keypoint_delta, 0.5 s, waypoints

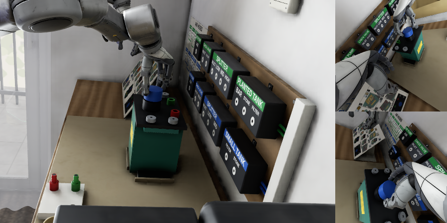R 7 351 951, 1 100 -2, 57 1 82, 59, tips 12 13 134, 26 88 136, 6 88 136, -11 44 71. L -105 308 1208, -8 100 4, -89 -9 46, 44, tips 14 -21 134, 26 -81 136, 6 -80 135, -11 -44 71. Base. Camera 623, 6 40 91, 99 -14 0

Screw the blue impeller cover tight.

R502500499570500489425499517t500500500i500500500m500499500r500500500 L501500500495500502503501497t500500500r500500500
